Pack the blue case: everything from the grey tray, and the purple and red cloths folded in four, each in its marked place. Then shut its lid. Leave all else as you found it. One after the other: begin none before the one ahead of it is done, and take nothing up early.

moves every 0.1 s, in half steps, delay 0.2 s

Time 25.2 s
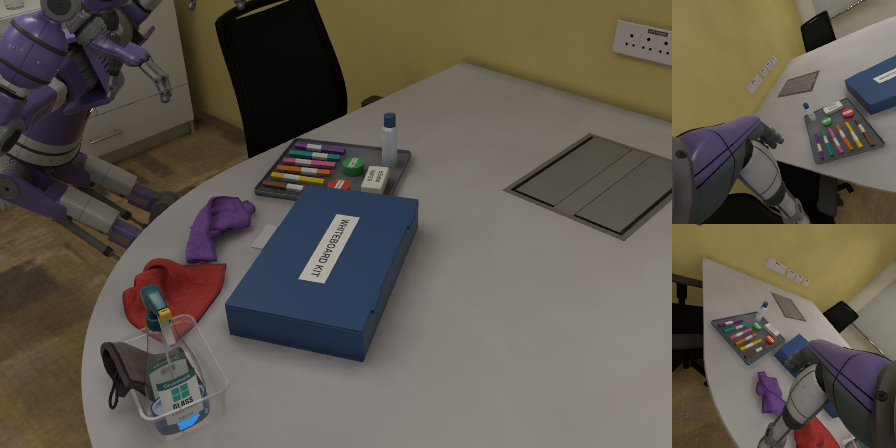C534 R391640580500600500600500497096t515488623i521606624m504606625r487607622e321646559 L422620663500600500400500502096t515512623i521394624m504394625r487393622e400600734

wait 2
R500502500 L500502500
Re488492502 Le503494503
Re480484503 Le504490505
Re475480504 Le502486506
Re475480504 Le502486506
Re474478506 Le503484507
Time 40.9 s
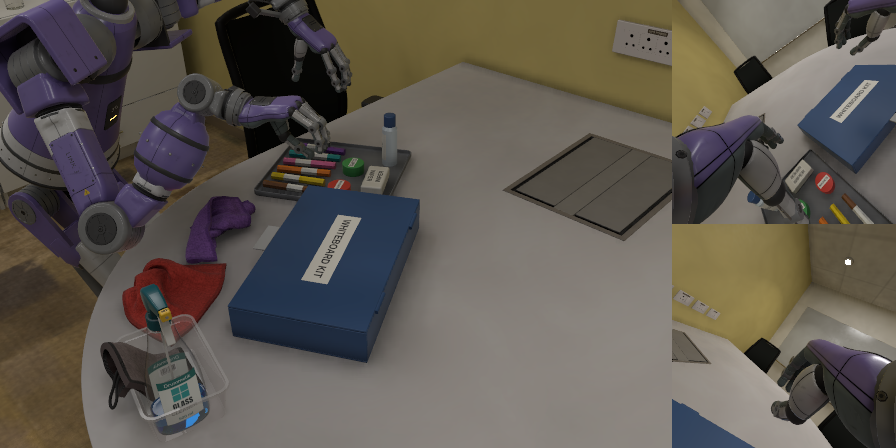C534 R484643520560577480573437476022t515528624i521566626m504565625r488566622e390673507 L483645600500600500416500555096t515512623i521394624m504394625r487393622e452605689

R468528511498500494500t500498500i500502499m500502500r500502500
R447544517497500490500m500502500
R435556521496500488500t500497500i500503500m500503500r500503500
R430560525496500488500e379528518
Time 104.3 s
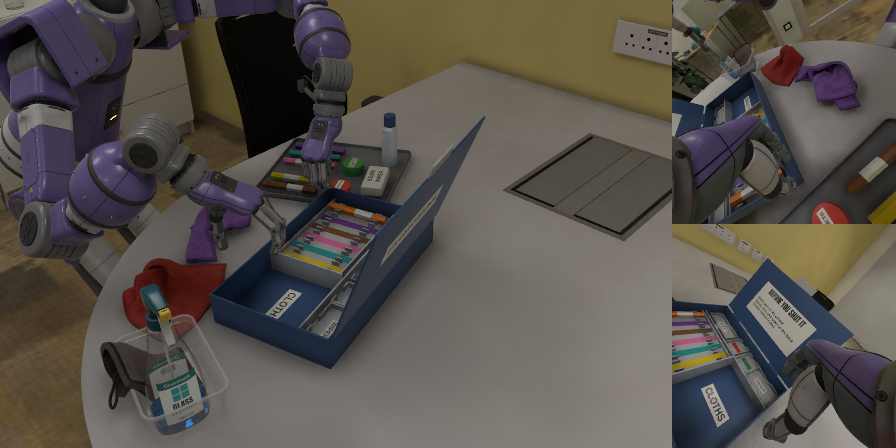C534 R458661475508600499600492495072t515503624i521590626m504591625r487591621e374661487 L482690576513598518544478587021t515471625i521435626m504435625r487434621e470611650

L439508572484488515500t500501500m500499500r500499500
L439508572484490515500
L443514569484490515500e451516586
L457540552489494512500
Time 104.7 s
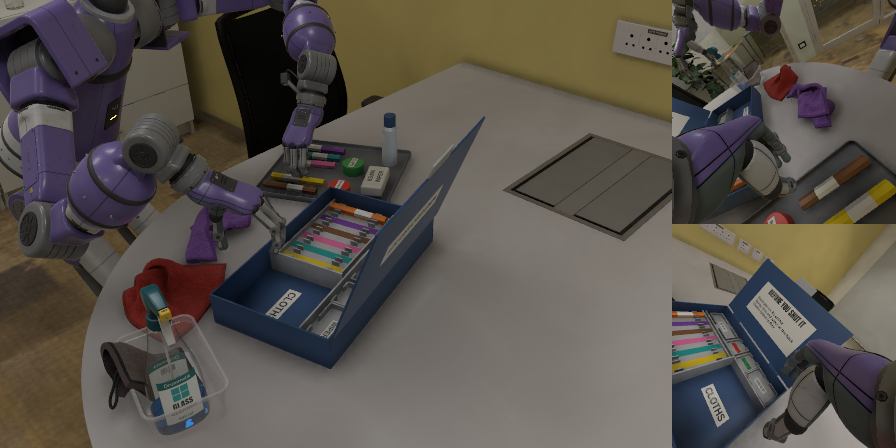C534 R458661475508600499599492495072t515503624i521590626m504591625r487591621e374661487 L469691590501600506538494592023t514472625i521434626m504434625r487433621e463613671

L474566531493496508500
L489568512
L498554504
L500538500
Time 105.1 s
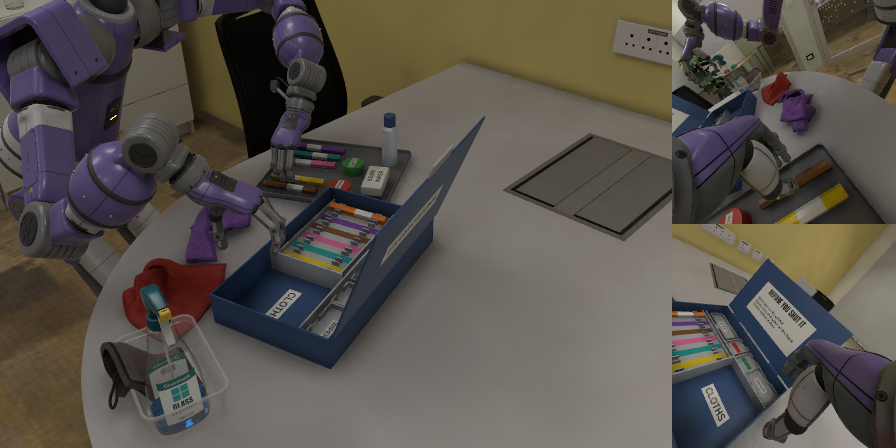C534 R457661475508600499599492495072t515503624i521590626m504591625r487591621e374661487 L460701599494600499534503594024t514472625i521434626m504434625r487433621e456618684

L500526500
L500516500
L500510500
hold
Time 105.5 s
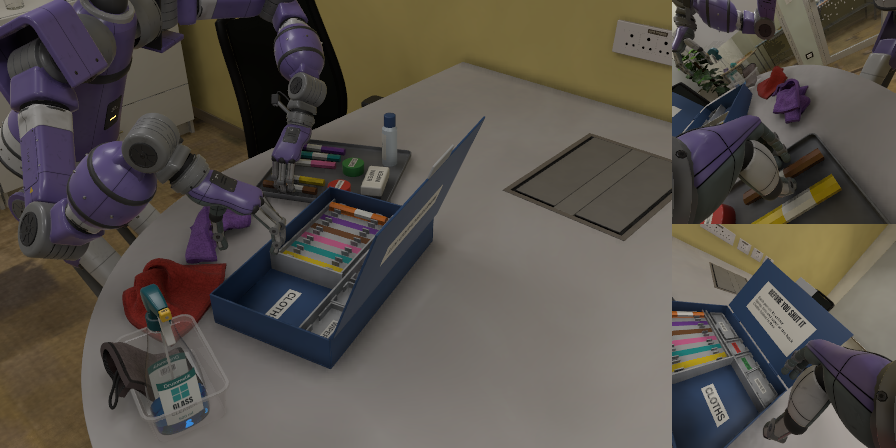C534 R458661475508600499600492495072t515503624i521590626m504591625r487591621e374661487 L460708600494600499534503594024t514472625i521434626m504434625r487433621e456623682

hold
Lt501496500i500505500m500502501r500502500
Lt501494500i500507500m500504501r500505500
Li500507500m500505500
Lt500495500i500507500m500506500r500505500
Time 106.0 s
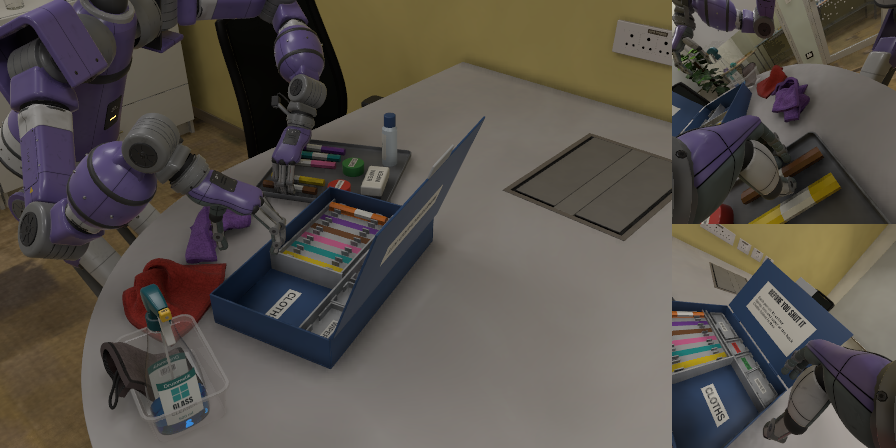C534 R458661475508600499600492495072t515503624i521590626m504591625r487591621e374661487 L460709599494600499534503594020t515471625i521436626m504435626r487434621e456624682

Lt500500499i500502499m500506499r500505500
Lt500498499i500504498m500501499r500506500
Lt501491498i500506498m500501499r500508500
Lt501484496i500508498r500506500
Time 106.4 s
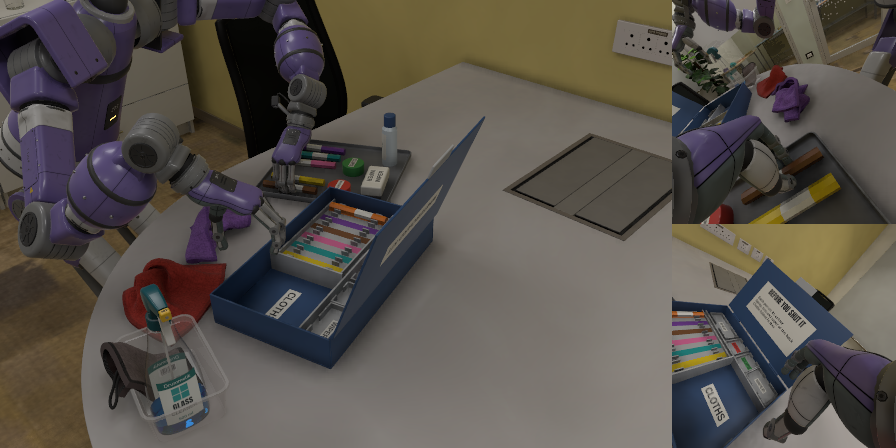C534 R458661475508600499600492495072t515503624i521590626m504591625r487591621e374661487 L460709599494600499534503594014t515470625i521441626m504441626r487440622e456624682

Lt501481494i499510497m501504498r501502499
Lr501504498
Lt500483495m500503499
Lt500484495r500503499
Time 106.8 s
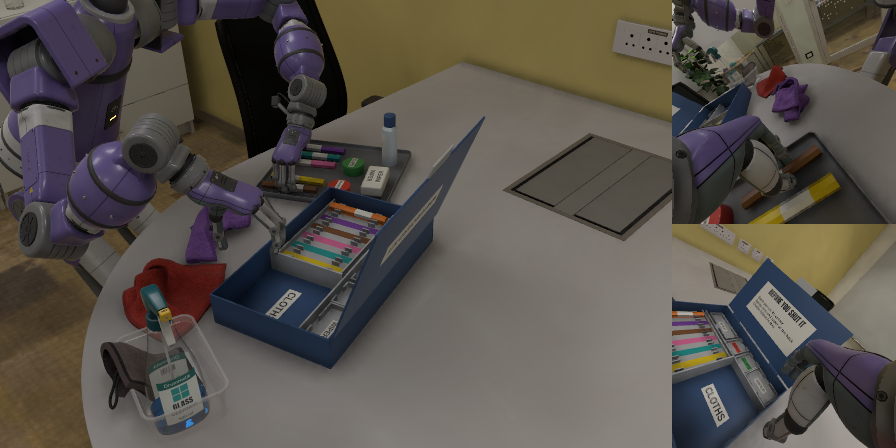C534 R458661475508600499600492495072t515503624i521590626m504591625r487591621e374661487 L460709600494600499534503594012t516468625i521441626m504441625r487443622e456624682

hold
L502498499
L502484499
L500464500e498480507
L500440500e494468515
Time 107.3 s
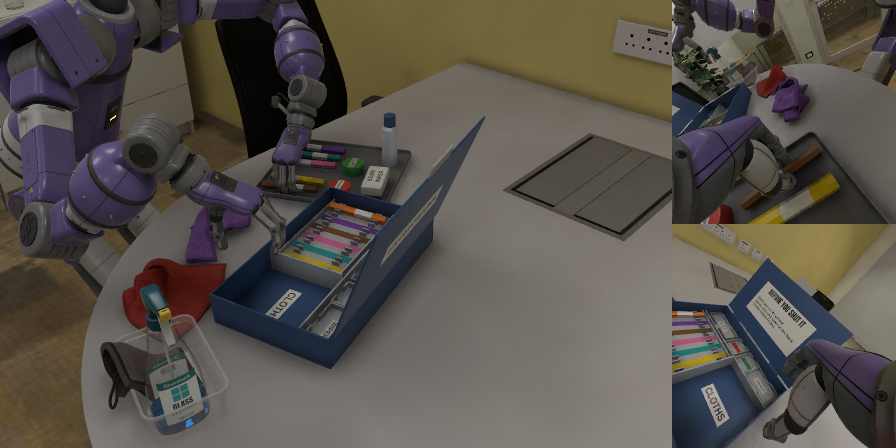C534 R458661475508600499600492495072t515503624i521590626m504591625r487591621e374661487 L460709599494600499534503594012t516468625i521441626m504441625r487443622e456624682

L502424499e494460515
L508420488
L514430473501502502500
L526456449501506502500
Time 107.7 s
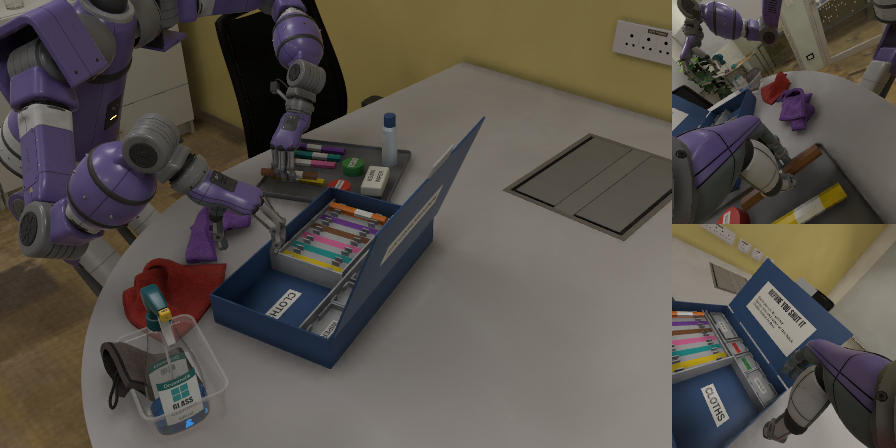C534 R458661475508600499600492495072t515503624i521590626m504591625r487591621e374661487 L461698599494600499534503594012t516468625i521441626m504441625r487443622e455618685

L536484433500508500500
L540498425500508500500
L543500422500506500500e539506420
L541500423500506500500e533504420
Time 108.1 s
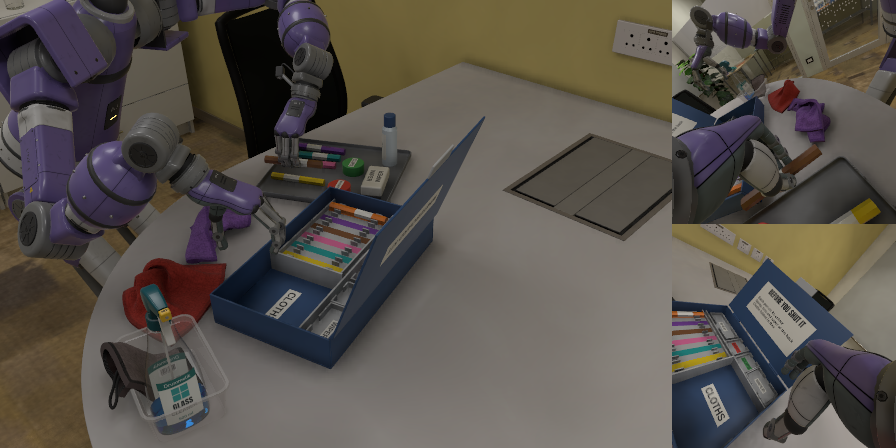C534 R458661475508600499600492495072t515503624i521590626m504591625r487591621e374661487 L465688590494600500537503593012t516468625i521441626m504441625r487443622e460615677

L543500422499506498500e527510419
L541500423499508498500e522514416
L541502426500508500500e517514415
L544500424500506500500t499484495r501504498
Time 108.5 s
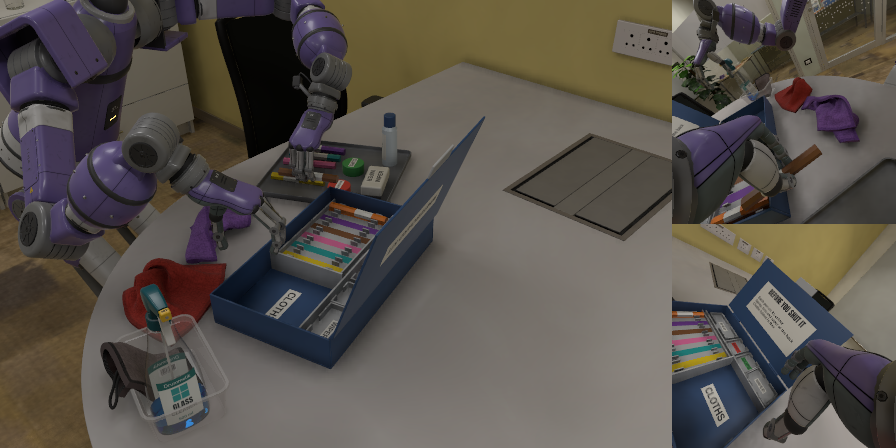C534 R458661475508600499600492495072t515503624i521590626m504591625r487591621e374661487 L474688574494600500542503591012t516468625i521441626m504441625r487443622e468616660

L542502425499506498500
L542500425499506498500
L541504423499506498500r500502499
L536522436499506498500
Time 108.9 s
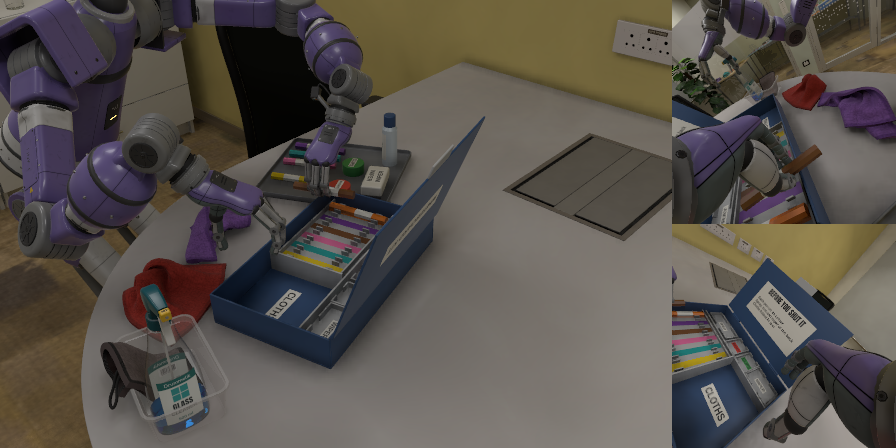C534 R458661475508600499600492495072t515503624i521590626m504591625r487591621e374661487 L483688558493600500546503589012t516468625i521441626m504441625r488444622e470620642

L527544450
L514552476502502499500
L506544495
L503526500
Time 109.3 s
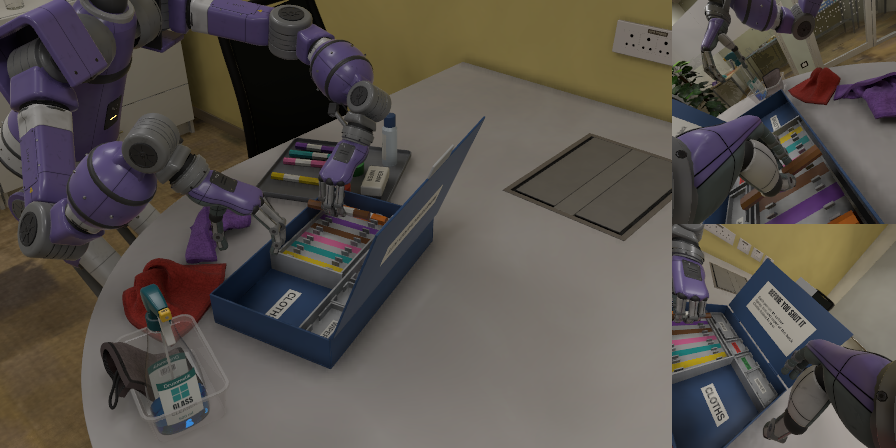C534 R458661475508600499600492495072t515503624i521590626m504591625r487591621e374661487 L490692545493600500550504586012t515468625i521441626m504441625r487443622e468627621

L501510502
hold
hold
hold
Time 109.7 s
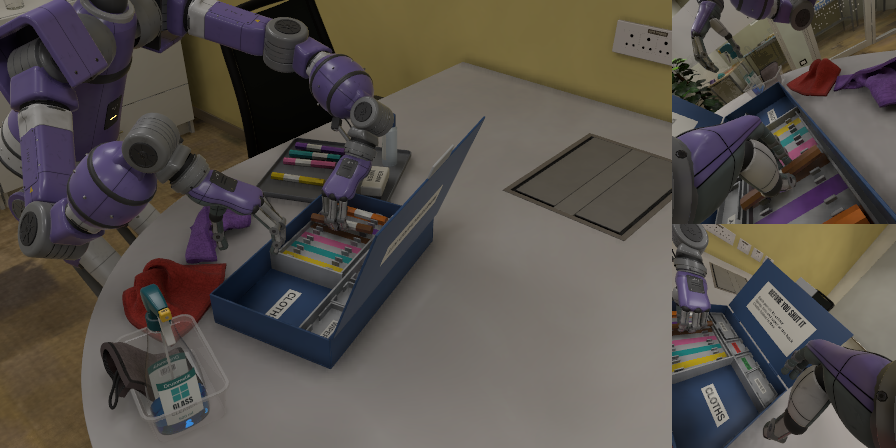C534 R458661475508600499600492495072t515503624i521590626m504591625r487591621e374661487 L491698544493600500551503586012t515468625i521441626m504441625r487443622e466630617

L502504499500506500500
L500510497501512502500
L496512495501512502500
L496512498
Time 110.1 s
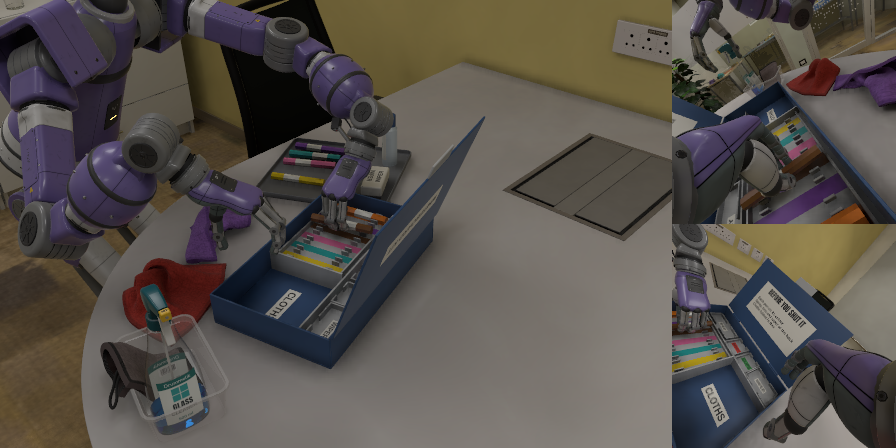C534 R458661475508600499600492495072t515503624i521590626m504591625r487591621e374661487 L491699544494600501552503586012t515468625i521441626m504441625r487443622e465631617

L500510500500502500500
L500510500
L500508500
Lt498484495m501502499r501503499
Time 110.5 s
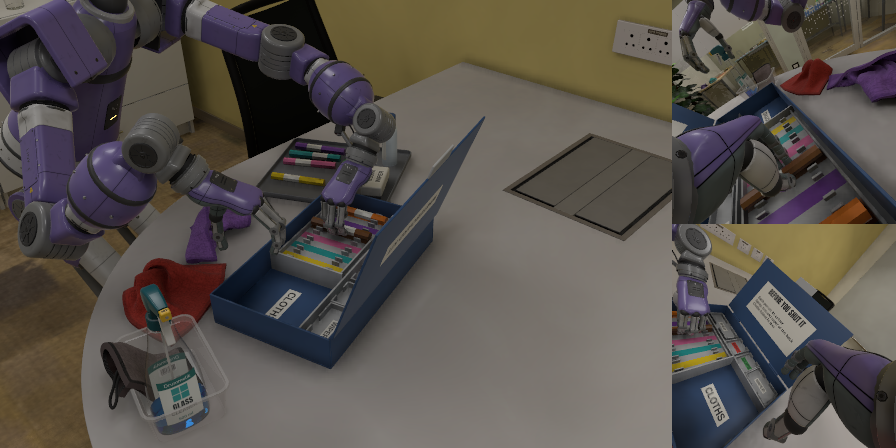C534 R458661475508600499600492495072t515503624i521590626m504591625r487591621e374661487 L491701544493600501556503583012t515468625i521441626m504441625r487443622e463633612

hold
hold
Lt499491497i500506498m500501499r500502499
Lt500499500i500501500m499500500r500501500
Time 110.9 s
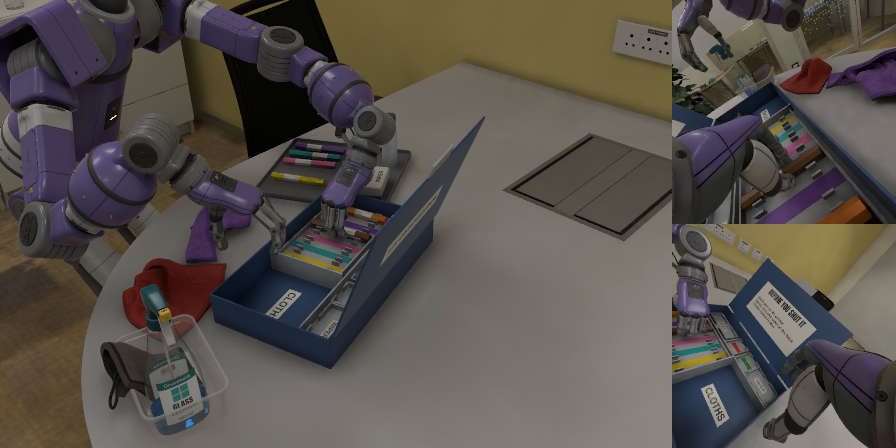C534 R458661475508600499600492495072t515503624i521590626m504591625r487591621e374661487 L491702544493600501556503582012t515468625i521441626m504441625r488443622e463633611

Lt500501500i500499500m499499500r500499500
Lt500501500i500498500m500498500r500498500
Lt500501500i500497500m500497500r500497500
Lt500502500i500497500m500497500r500497500
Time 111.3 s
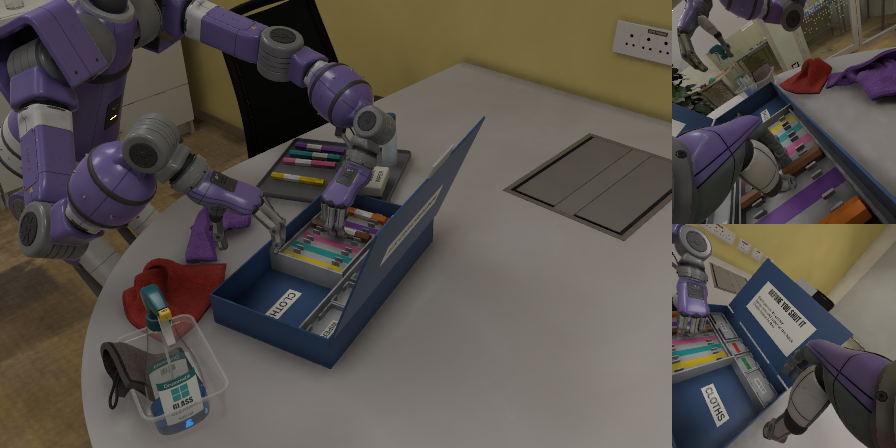C534 R458661475508600499600492495072t515503624i521590626m504591625r487591621e374661487 L491702544493600501556503583014t515470625i521440626m504441625r487442622e463633611

Lt500503500i500497500r500497500
Lt500501499i500497499r500496500
Lt500499499i500499499m500499500
hold
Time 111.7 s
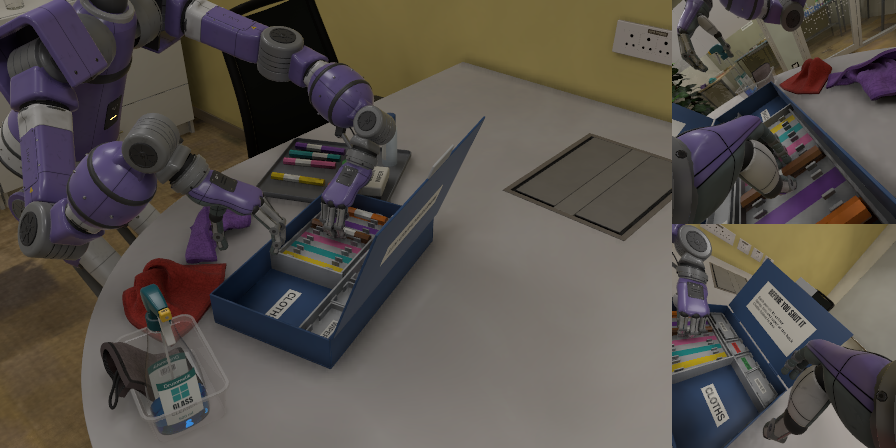C534 R458661475508600499600492495072t515503624i521590626m504591625r487591621e374661487 L491702544493600501556503583020t515472625i521437626m504437625r487439622e463633611

Lt500499500
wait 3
L500482500
L498462501e518470519
L498440510
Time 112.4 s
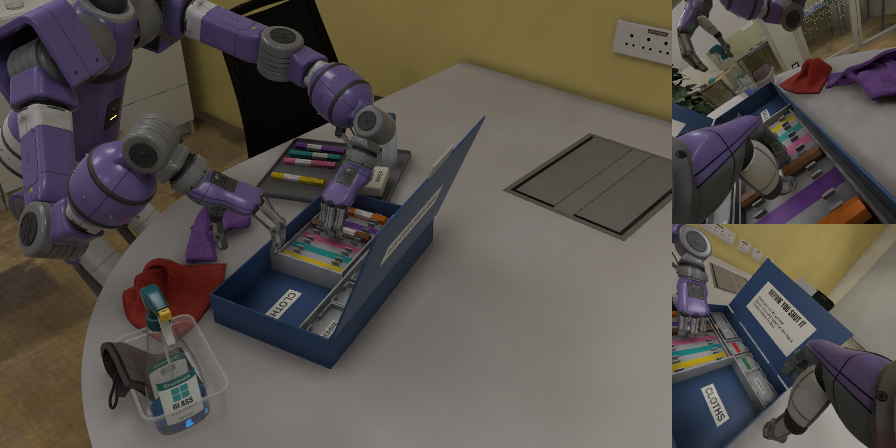C534 R458661475508600499600492495072t515503624i521590626m504591625r487591621e374661487 L491702544493600501556503583020t515471624i521436625m504436625r487436622e463633611

L492434522500498500500m500499500r500499500
L482452548500496500500
L472480571500494500500
L467500583500494500500e513482612
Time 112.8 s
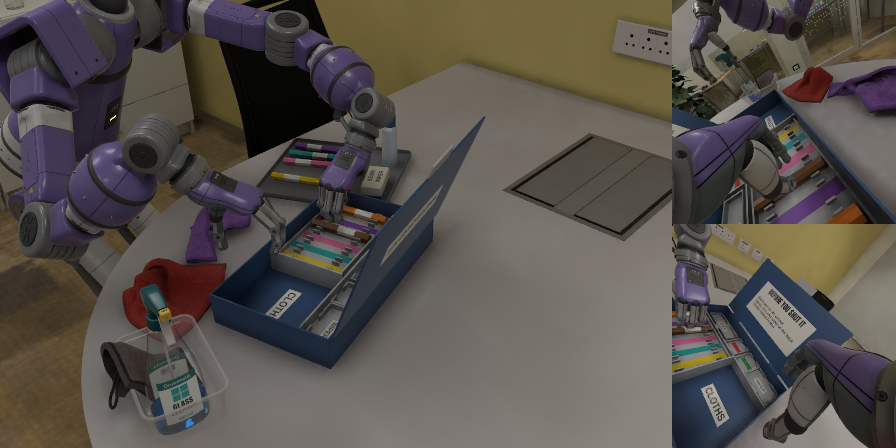C534 R458661475508600499600492495072t515503624i521590626m504591625r487591621e374661487 L490692546493600501556503583020t515471624i521436625m504436625r487436622e467626619

L465502584500494500500t500501500i500499500e504482604
L465504582501492502500e497486595
L465504582500492500500m500499500r500499500e489488596
L465506584498494501500e484490592
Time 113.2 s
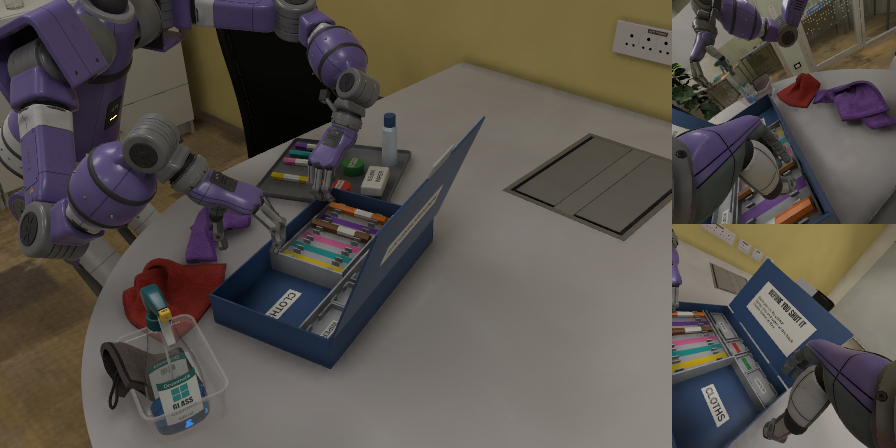C534 R458661475508600499599492495072t515503624i521590626m504591625r487591621e374661487 L484689562494600501552502585020t515471624i521436625m504436625r487435622e470621642

L467504583500494500500t500501500
L467504583501492502500
L467504583501492502500i500499500m500499500r500499500
L468504582500494500500
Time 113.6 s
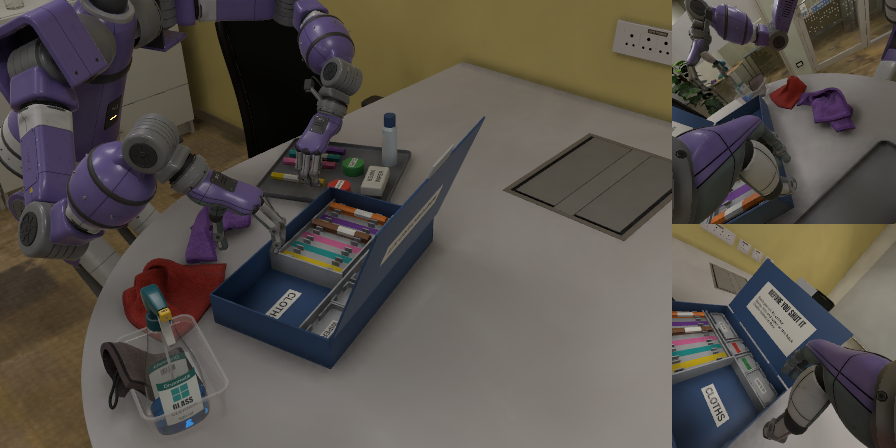C534 R458661475508600499599492495072t515503624i521590626m504591625r487591621e374661487 L477690579494600501547502588022t515472624i521435625m504435625r487434622e467618662

L467506583500494500500t500501500
L467508583501494502500e453492576
L469516576503494500500e456492563
L480540555502496499500e468506541
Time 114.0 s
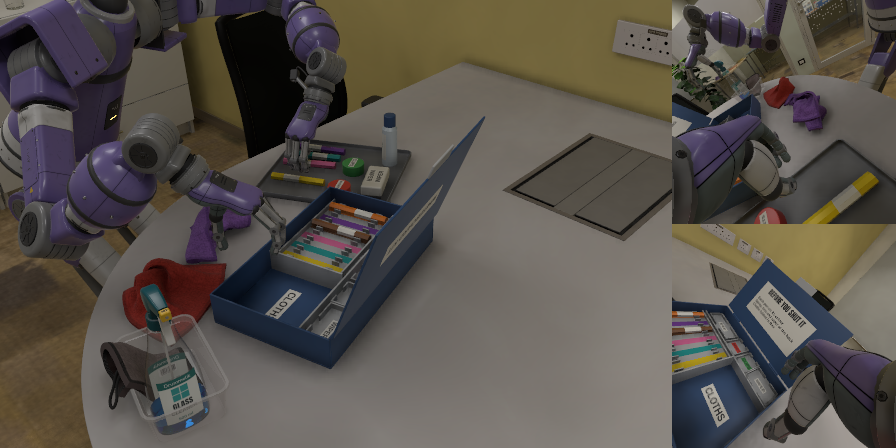C534 R458661475508600499599492495072t515503624i521590626m504591625r487591621e374661487 L469691596495600500542502591024t515472624i521434625m503434625r487433622e458618680

L488566533500496500500e487522513
L496566514
L500552503
L500534500
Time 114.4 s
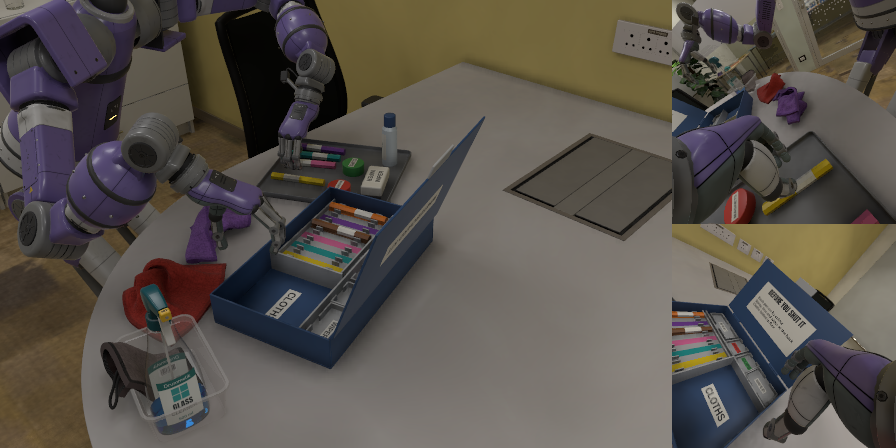C534 R457660475508600499599492495072t515503624i521590626m504591625r487591621e374661487 L465699608495600501539501592024t515473624i521434625m503434625r487433622e452619688

L500524500
L500516500
L502510499
L502506499
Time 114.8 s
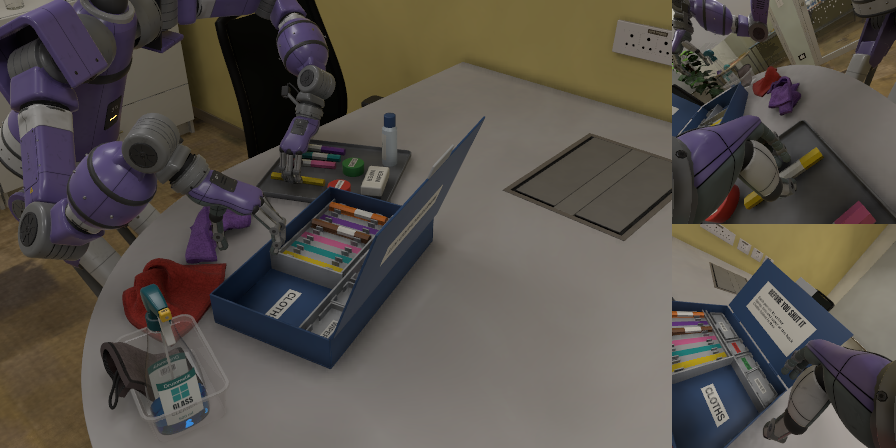C534 R458661475508600499600492495072t515503624i521590626m504591625r487591621e374661487 L464708609495600501539501592024t515473624i521434625m503434625r487433622e453623687

hold
hold
hold
Lt500495500i500505500m501505500r500506500
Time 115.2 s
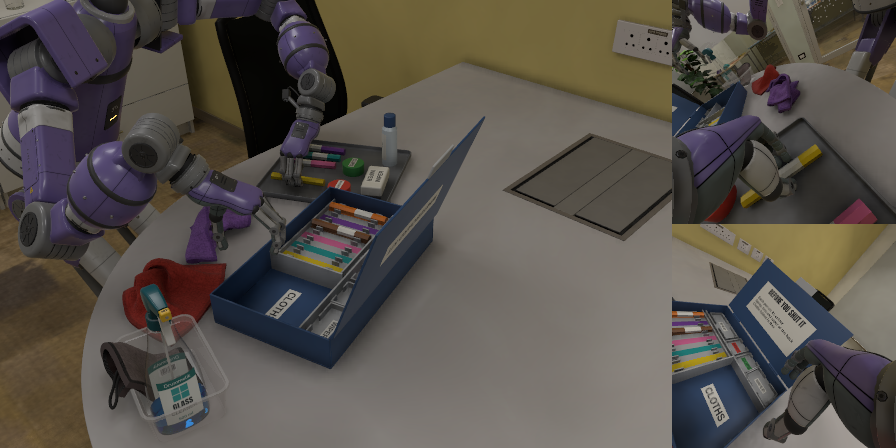C534 R458661475508600499600492495072t515503624i521590626m504591625r487591621e374661487 L465709609495600501539501592024t515473624i521434625m503434625r487433622e453623686

hold
Lt500495500i500505500r500506499
Lt500496500i500505500m500505500r500506499
Lt500498500i500505500r500506500
Lt500501500i500500499m500505500
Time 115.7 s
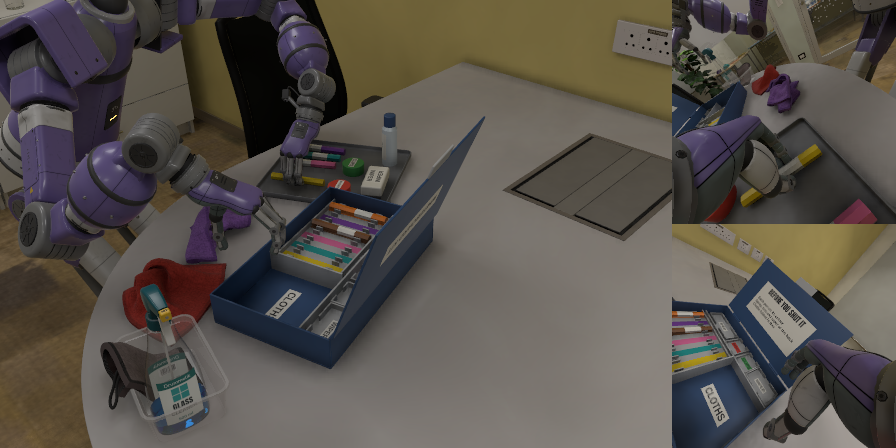C534 R458661475508600499600492495072t515503624i521590626m504591625r487591621e374661487 L465709609495600501539501592015t515469624i521438626m504439625r487439622e453623686

Lt500495499i500503499m500500499r500501500
Lt501488497i500505498m500500499r500502499
Lt501483495i500508498m500501499
Lt501484495i499509497m500503499
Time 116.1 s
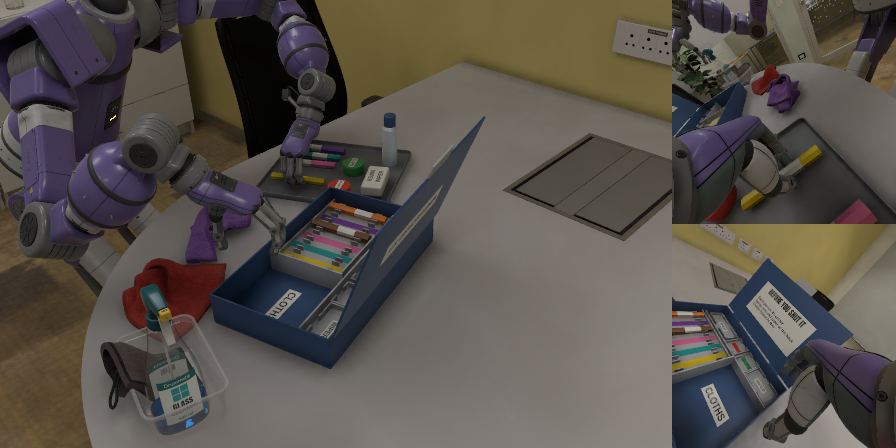C534 R458661475508600499600492495072t515503624i521590626m504591625r487591621e374661487 L465709609495600501539501592014t515470625i521440625m504441625r487443622e453623686

hold
Li499510497r501503499
hold
hold
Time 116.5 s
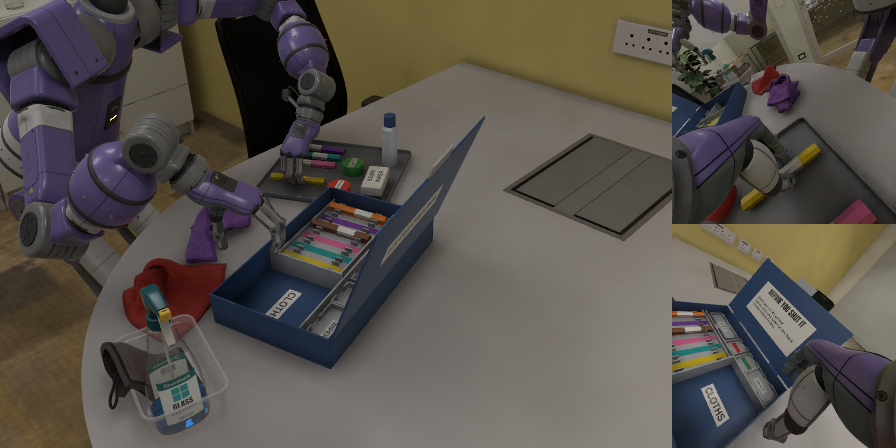C534 R458661475508600499600492495072t515503624i521590626m504591625r487591621e374661487 L465709609495600501539501592012t516467624i521440626m504441625r487443622e453623686

L500482500
L500462500
L500436500
L499422498e491466515
L501418489e496464508
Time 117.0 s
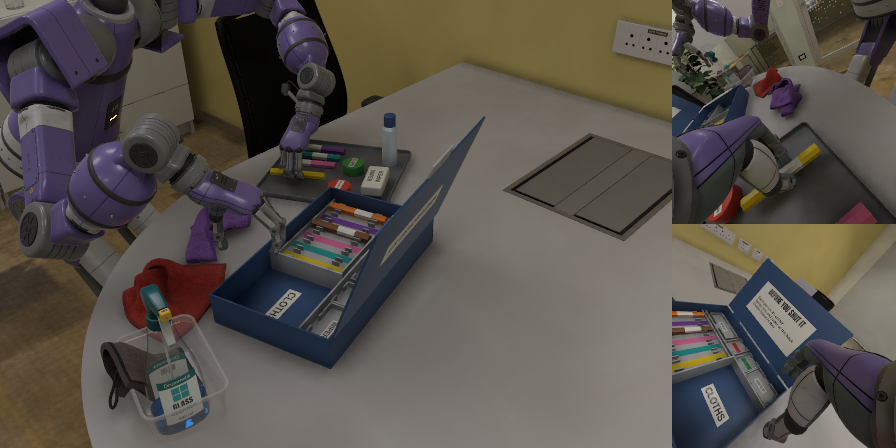C534 R458661475508600499600492495072t515503624i521590626m504591625r487591621e374661487 L465704609495600501539501592012t516468624i521440626m504441625r488443622e452622687

L504422476498502501500e506470495
L507446451495504504500
L509472428492506506500
L512486416491506505500
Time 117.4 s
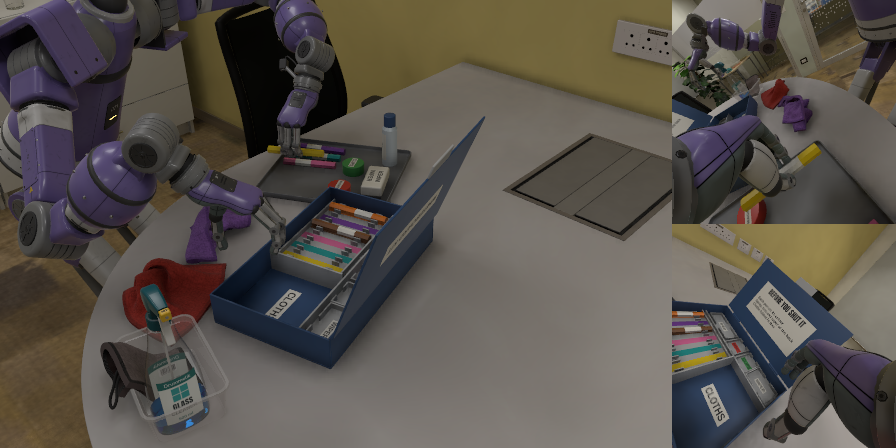C534 R457661475508600499600492495072t515503624i521590626m504591625r487591621e374661487 L465688605495600500540502592012t516468624i521440626m504441625r488443622e451615689

L514490415491506505500
L514492415491504505500t499485495e537508434
L512492413488504504500e535508431
L512492413488506504500
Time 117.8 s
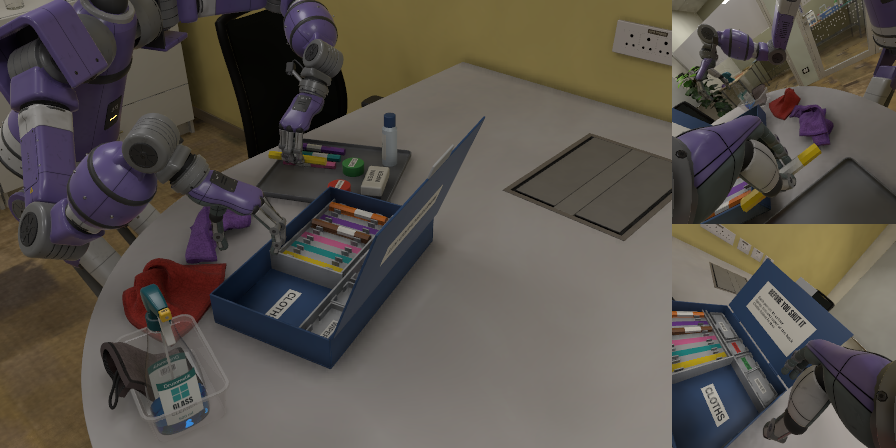C534 R458661475508600499600492495072t515503624i521590626m504591625r487591621e374661487 L468684588490599494543509590012t516468624i521440626m504441625r488443622e460616678

L512492416490506503500
L512490416490506503500
L512490416491504505500
L512492416491504505500e514516425
